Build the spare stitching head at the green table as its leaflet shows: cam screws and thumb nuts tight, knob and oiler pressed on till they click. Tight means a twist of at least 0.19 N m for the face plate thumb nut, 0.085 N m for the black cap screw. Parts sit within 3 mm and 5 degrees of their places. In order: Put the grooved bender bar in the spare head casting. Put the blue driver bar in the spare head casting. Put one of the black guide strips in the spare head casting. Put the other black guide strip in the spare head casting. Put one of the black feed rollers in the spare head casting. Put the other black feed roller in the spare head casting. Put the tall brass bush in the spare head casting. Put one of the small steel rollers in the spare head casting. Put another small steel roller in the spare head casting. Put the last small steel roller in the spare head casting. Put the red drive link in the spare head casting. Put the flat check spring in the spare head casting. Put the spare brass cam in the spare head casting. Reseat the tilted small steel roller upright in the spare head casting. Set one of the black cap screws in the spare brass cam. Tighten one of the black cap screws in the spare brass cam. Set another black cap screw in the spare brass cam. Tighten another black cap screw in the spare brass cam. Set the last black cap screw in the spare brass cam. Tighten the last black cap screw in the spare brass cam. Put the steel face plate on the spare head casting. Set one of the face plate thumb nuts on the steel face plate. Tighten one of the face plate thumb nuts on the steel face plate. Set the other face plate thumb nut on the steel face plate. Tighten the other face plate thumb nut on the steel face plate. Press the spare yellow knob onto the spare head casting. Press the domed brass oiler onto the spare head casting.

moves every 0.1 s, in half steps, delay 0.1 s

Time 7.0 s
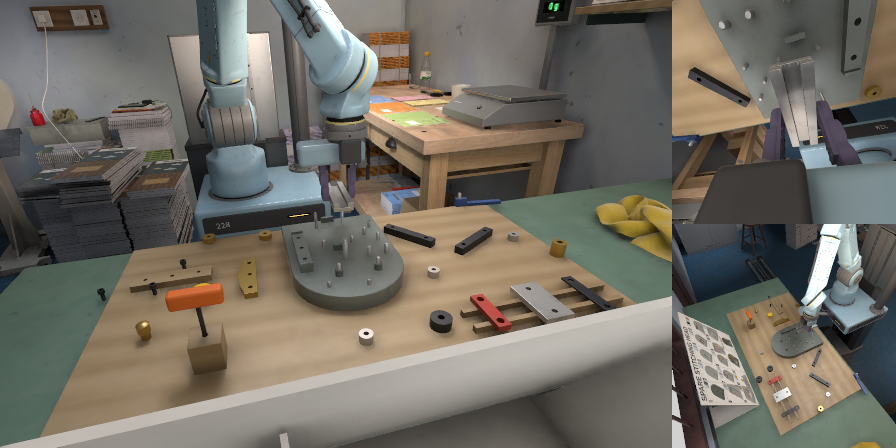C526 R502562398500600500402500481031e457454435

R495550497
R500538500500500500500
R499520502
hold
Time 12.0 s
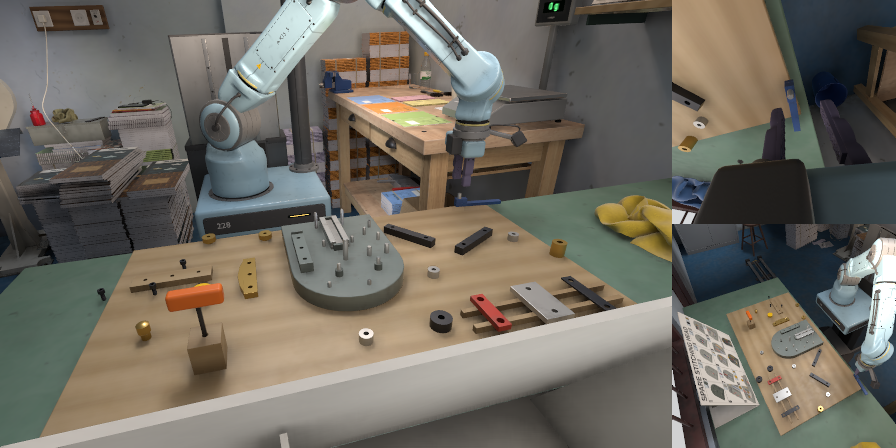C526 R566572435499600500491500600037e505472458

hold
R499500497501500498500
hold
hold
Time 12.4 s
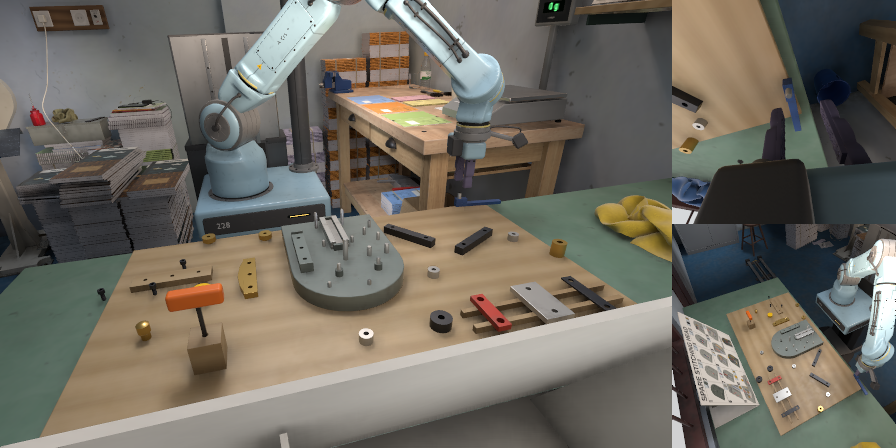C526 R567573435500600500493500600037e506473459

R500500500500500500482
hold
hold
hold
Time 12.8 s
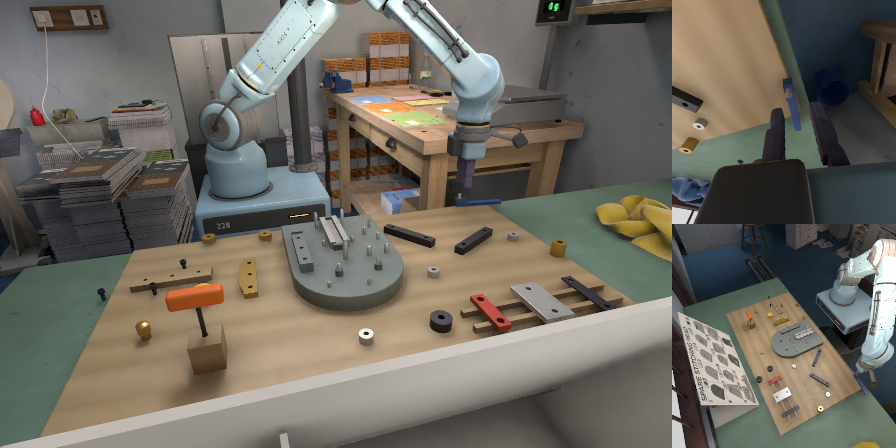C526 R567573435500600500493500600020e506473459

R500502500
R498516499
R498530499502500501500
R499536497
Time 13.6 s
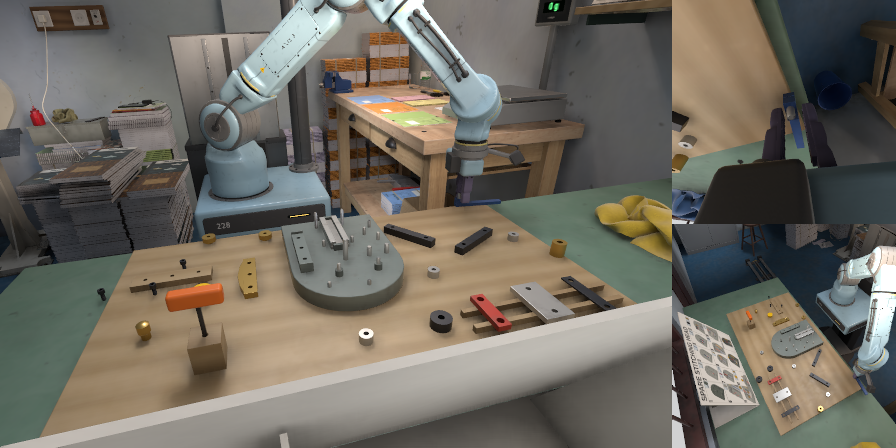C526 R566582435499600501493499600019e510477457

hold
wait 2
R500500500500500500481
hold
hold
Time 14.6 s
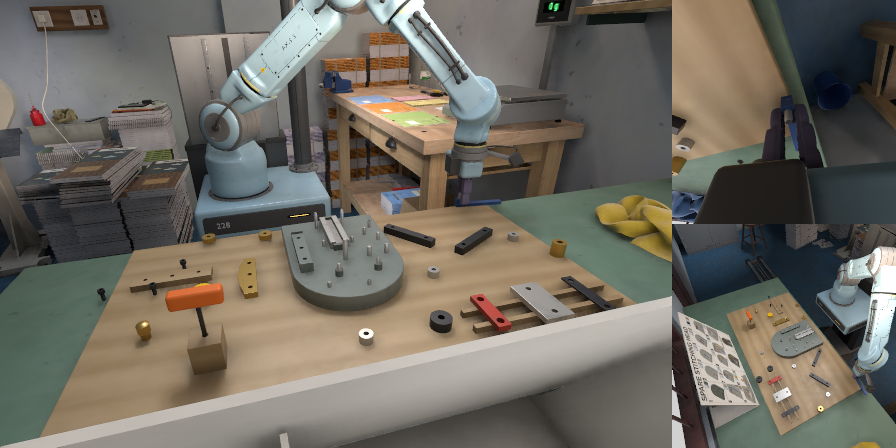C526 R566582435500600501493499600011e510477457

R501486498
R494472495500496500500
R483458489500488500500
R463456475500472500500
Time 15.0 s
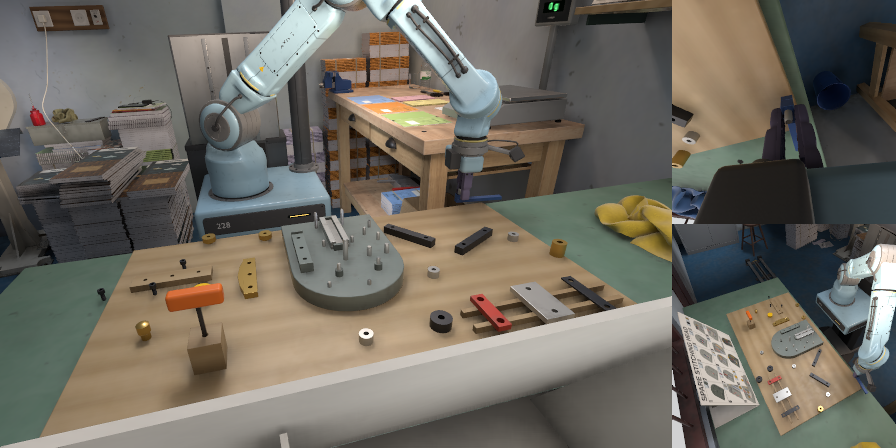C526 R565578434499600501491499600011e509476457

R437464455500452500500
R418474441500440500500
R411476436500434500500
R407476436500432500500e426468447
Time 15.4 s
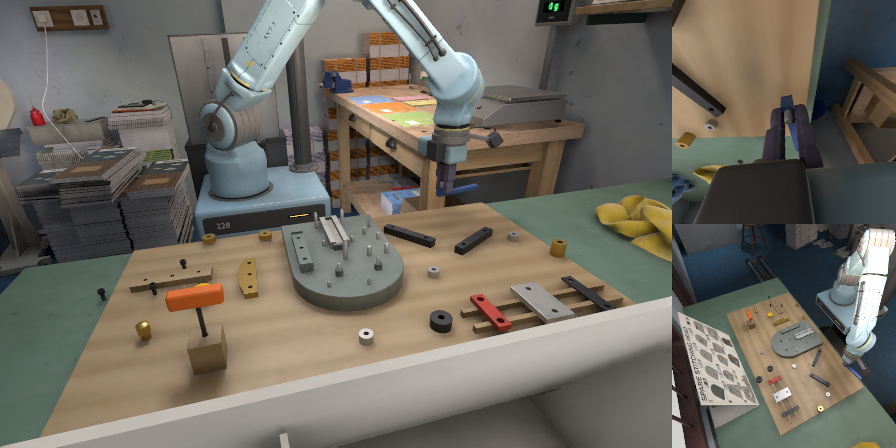C526 R551571424500600500455500589011e497467451

R408478434500432500500
R408478434499432502500
R409478437499430502500
R409478437502432501500
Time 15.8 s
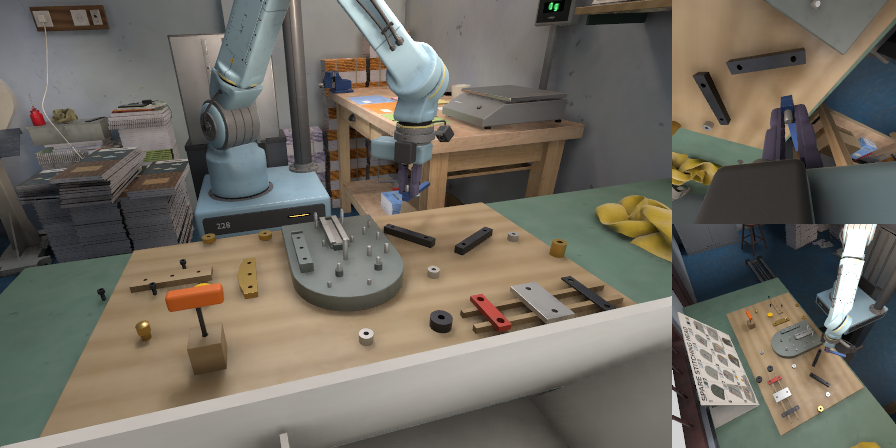C526 R531566410500600500416500554011e481461441

R408478434502432501500
R410480435500432500500
R412486438500434500500
R424506446500442500500
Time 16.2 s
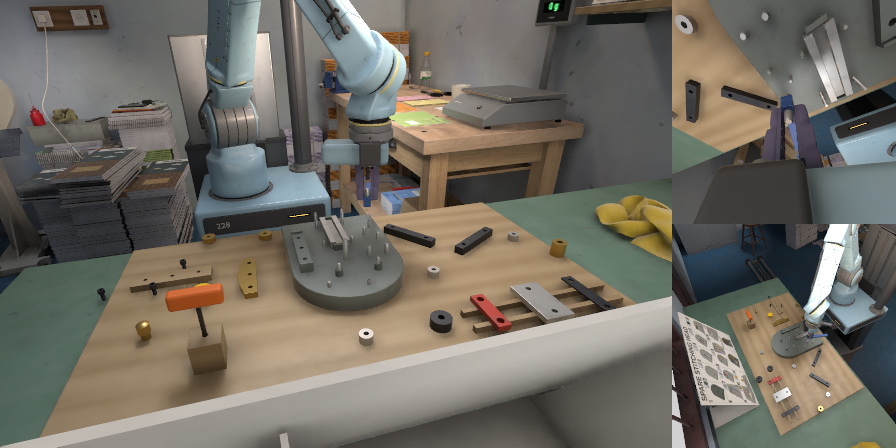C526 R511562396500600500400500506011e465457435

R445536462500458500500
R469548478499476502500
R487538491499490502500
R496520498
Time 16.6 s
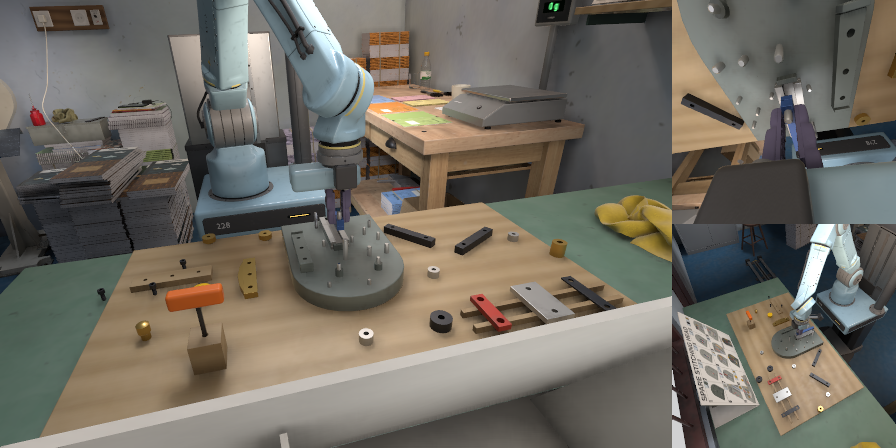C526 R500569388499600500402499479011e458459428

R500508500
hold
hold
R501502498498498499500
R499506497
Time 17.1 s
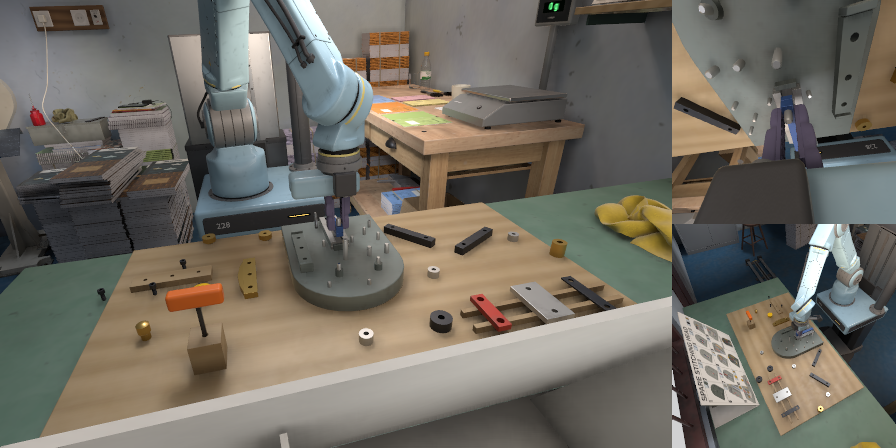C526 R500570388499600500402499478011e459460426

R498508499501500498500
R500506500
hold
hold
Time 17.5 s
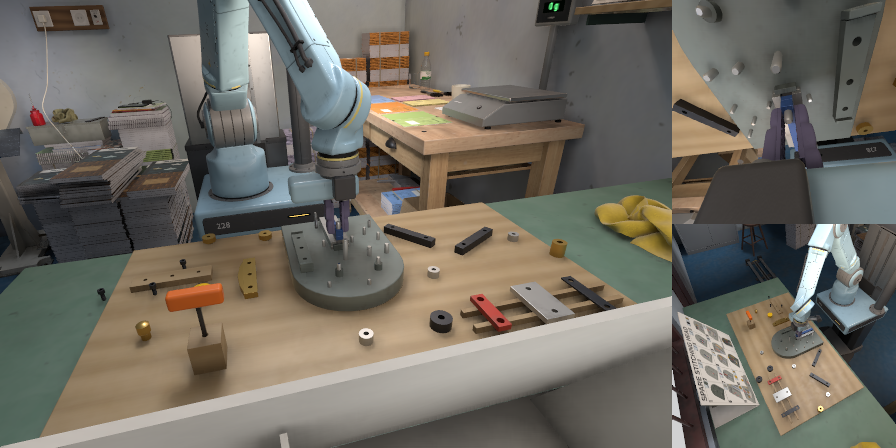C526 R500572388500600500403500478011e459461425

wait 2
R500502500
R498504499
R498506499
R499508502
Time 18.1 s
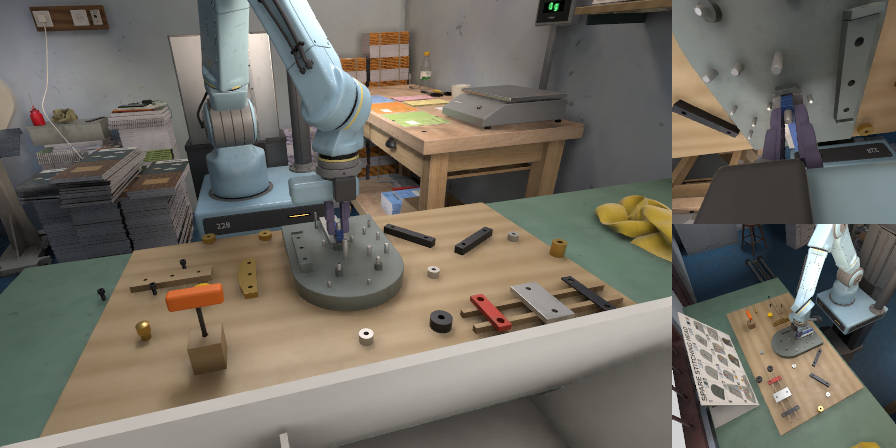C526 R500572388500600500403500478011e459461425

R500510500
R500508500
hold
hold
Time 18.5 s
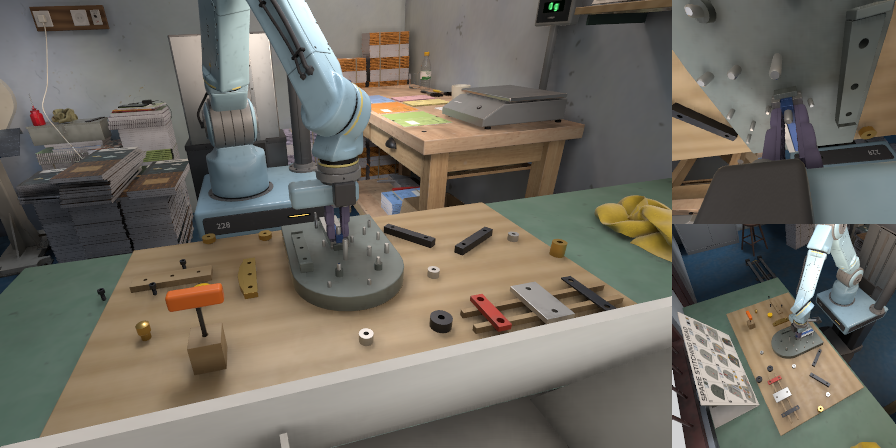C526 R500574388500600500403500478011e460462424

R500500500500500500510
R500500500500500500506
hold
hold
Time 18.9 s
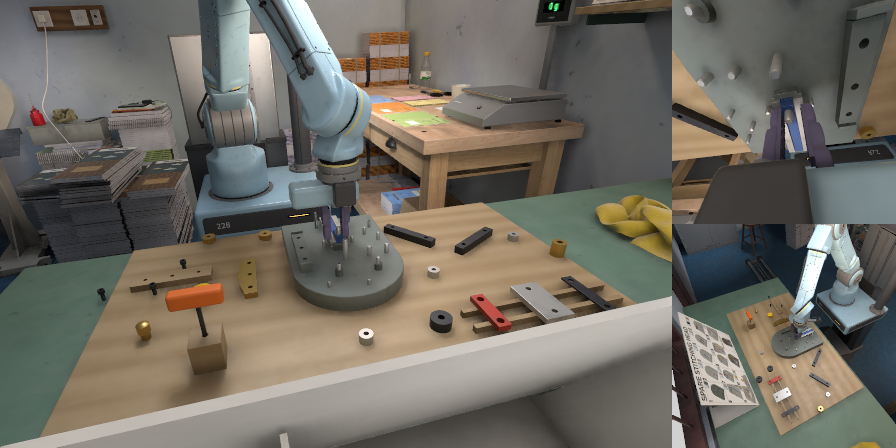C526 R500574388500600500402500478017e460462424

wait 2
R500490500500500500506
R502478501
R505462503500498500500
R514454507500492500500
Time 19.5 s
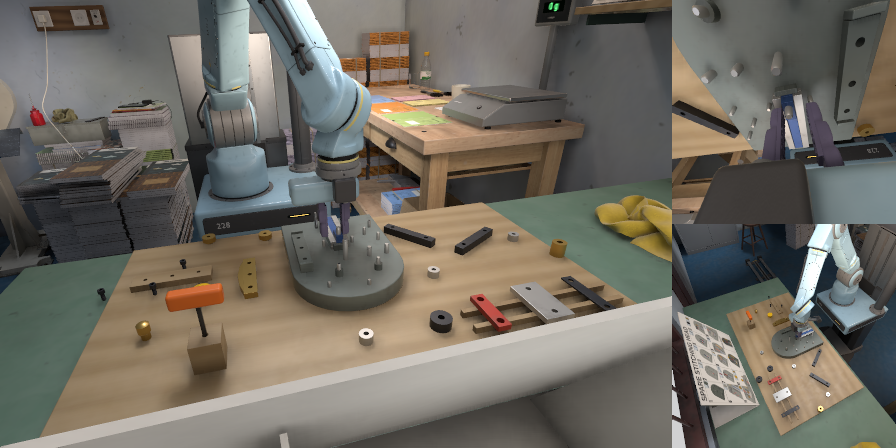C526 R500572388500600500403500478023e459461425

R544464520500476500500
R574488535500460500500e524506501
R592512544499450502500e542520487
R595528547499446502500
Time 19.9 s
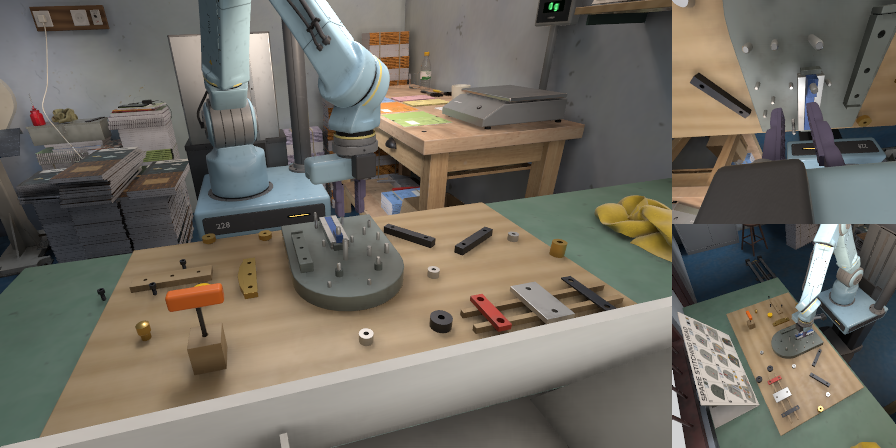C526 R509565392500600500408500461023e461459428

R593540546500448500500
R585546540500454500500
R556538526500470500500
R529526514501484498500
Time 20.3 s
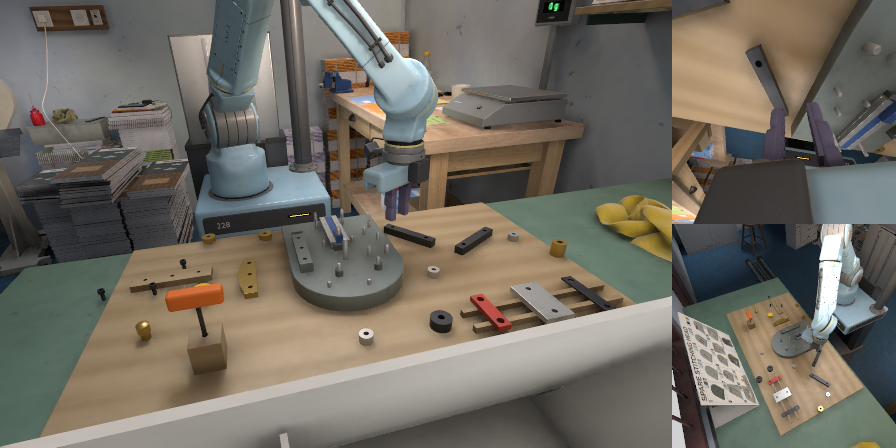C526 R529573402499600499429499430023e474467425

R509512504501494498500
hold
hold
hold
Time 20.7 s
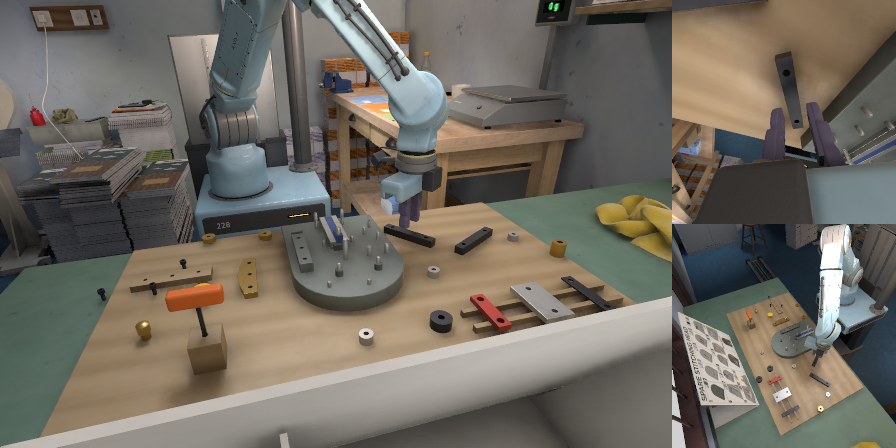C526 R533576404500600500434500424023e477470423

R498508499
R499518502
R499522502
R500522500
R499518497
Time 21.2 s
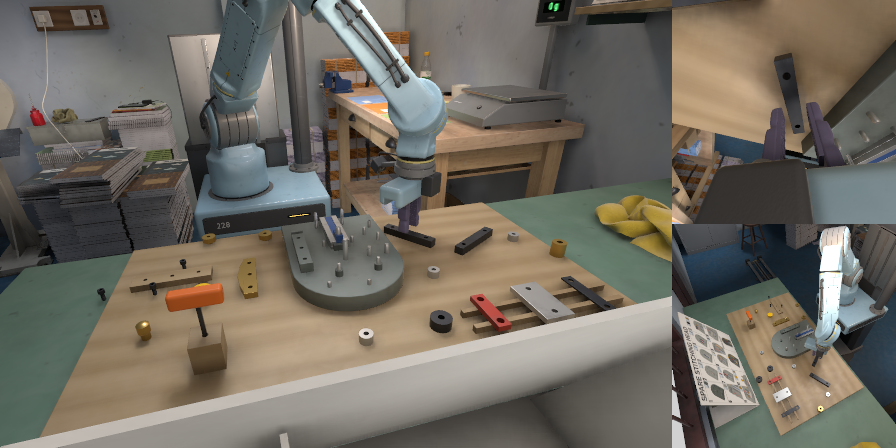C526 R533579404500600500434500425023e478471422

R499510497
R498504499
hold
hold
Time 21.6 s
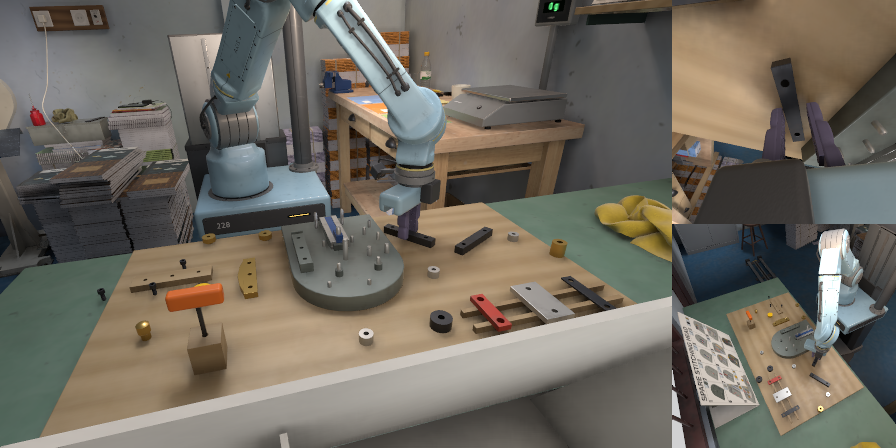C526 R533582404500600500434500425023e479472421

hold
R500500500498500499477
hold
hold
hold
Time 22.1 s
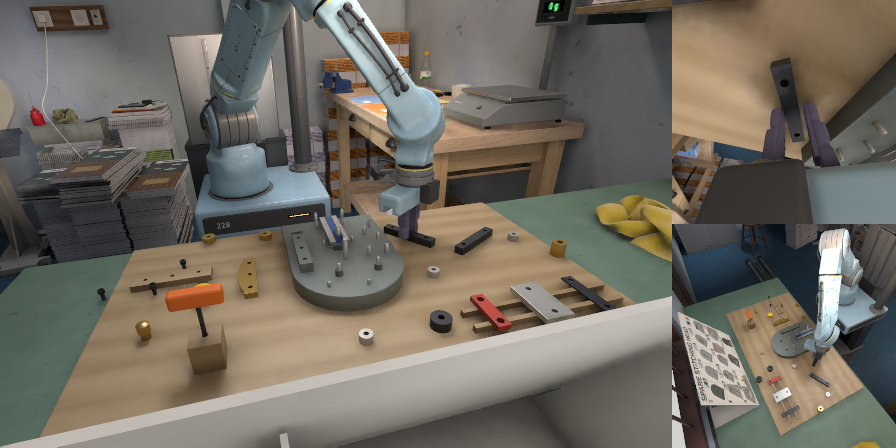C526 R533582404500600499434500425016e479472422

hold
hold
R500494500
R500482500
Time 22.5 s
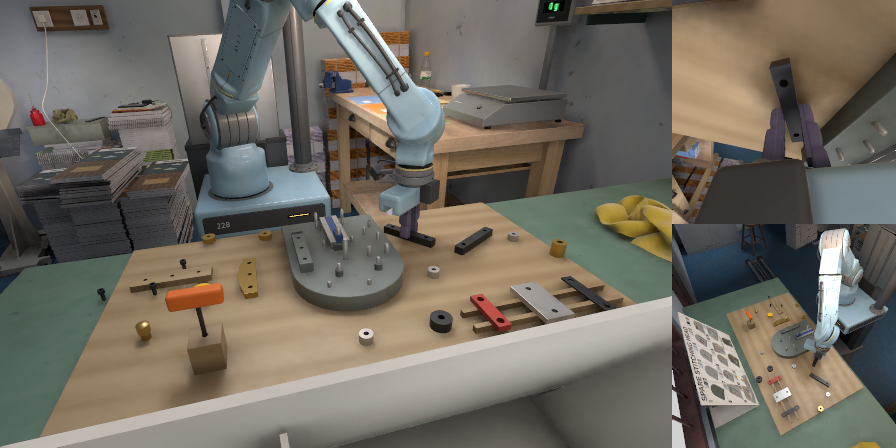C526 R532582404500600499434500425015e479472422

R487462498500506500500
R470440494500514500500
R444432487500526500500
R417440483502538501500
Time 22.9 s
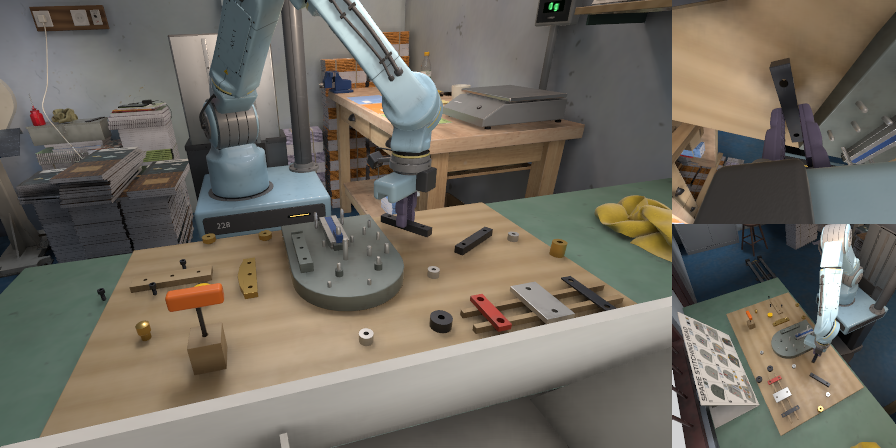C526 R530574403500600499431500428015e474467425

R401456479502544501500
R393470478500548500500
R394484479500548500500
R403496480500544500500
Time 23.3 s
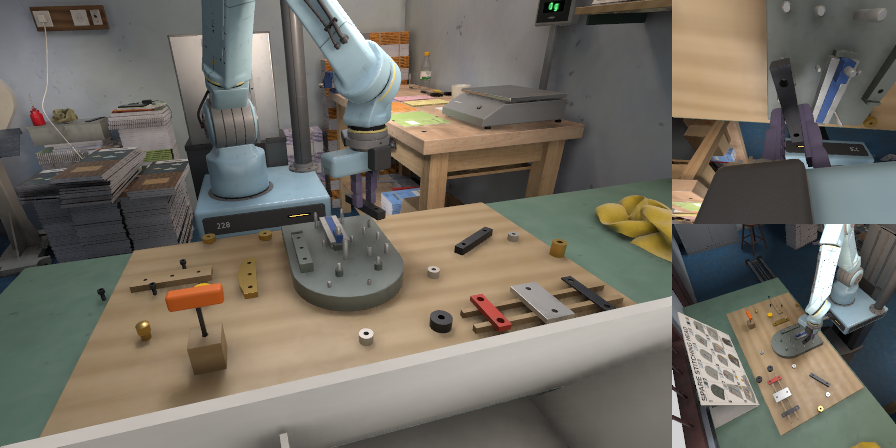C526 R509564399500600499411500454015e460457432

R426504483501534503500
R458510490499518502500
R486512497500506500500
R496506500500502500500
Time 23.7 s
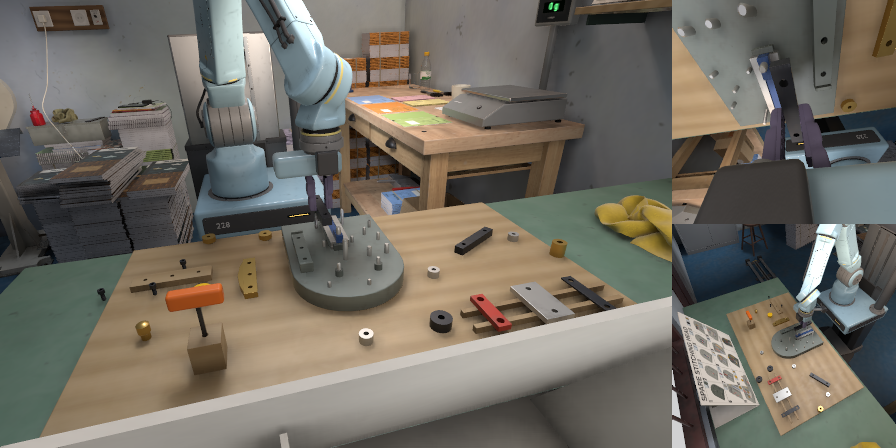C526 R493565396500600499403500477015e454454434

hold
hold
hold
R500504500
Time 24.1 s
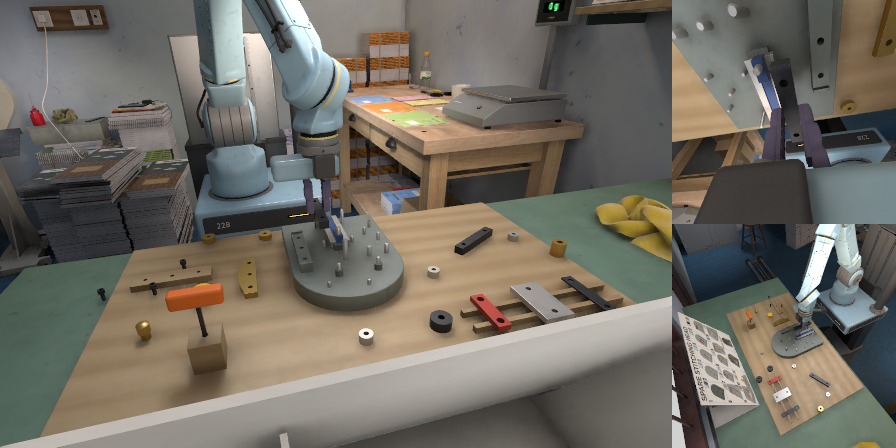C526 R493566396500600499403500478015e454454434

R500510500498500499500
R500512500
R500510500
R500514500
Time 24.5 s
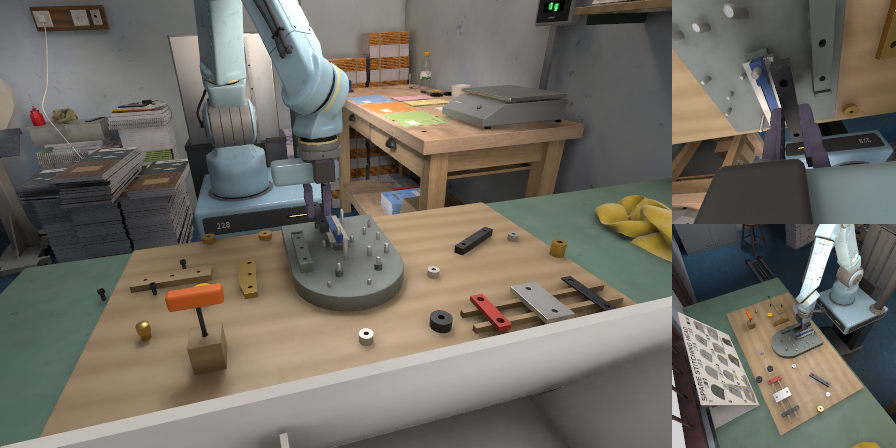C526 R493568396500600499403500478015e454455433

R500522500
R500524500
R500522500
R499516502
